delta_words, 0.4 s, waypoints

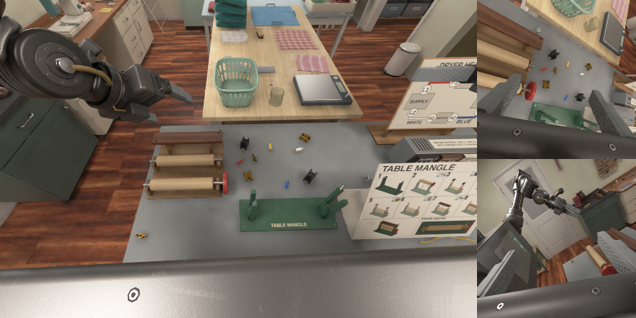R 289 149 218, -99 7 10, 11 31 94, 110. L -158 279 325, 35 76 54, 88 -46 7, 96. Base. Camera 693, 0 83 56, 100 0 0

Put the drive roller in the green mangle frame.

R right 0 L left 12 down 89 near 5 tipnear 13 ccw 22 tipright 6 close 11
